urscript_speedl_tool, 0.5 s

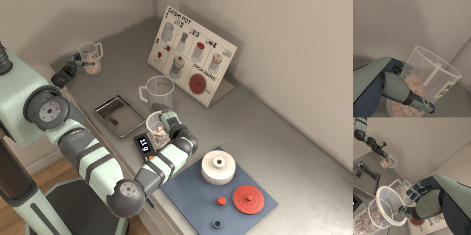R -43 934 712, -19 86 48, -33 -52 79, 26, tips 13 20 105, 18 59 106, 3 59 106, -10 59 102. L -421 1056 1204, 84 19 51, 52 0 -85, 80, tips 13 7 104, 18 -87 105, 3 -84 105, -11 -83 102. Base. Camera 1130, 0 78 62, 100 0 0

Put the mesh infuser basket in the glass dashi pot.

speedl(in_tool([0.008, -0.058, 0.091, 0.00, 0.00, 0.00]), a=5) # right
rq_move(172) # right
set_thumb([0.000, 0.000, 0.000]) # right
set_index([0.000, 0.000, 0.000]) # right
set_middle([0.000, 0.000, 0.000]) # right
set_ring([0.000, 0.000, 0.000]) # right
speedl(in_tool([-0.001, 0.000, 0.001, 0.00, 0.00, 0.00]), a=5) # left
rq_move(0) # left
set_thumb([0.000, 0.052, -0.006]) # left
set_index([0.001, -0.028, -0.006]) # left
set_middle([0.000, -0.021, 0.000]) # left
set_ring([0.000, -0.010, 0.000]) # left
set_base([0.000, 0.000, 0.000])
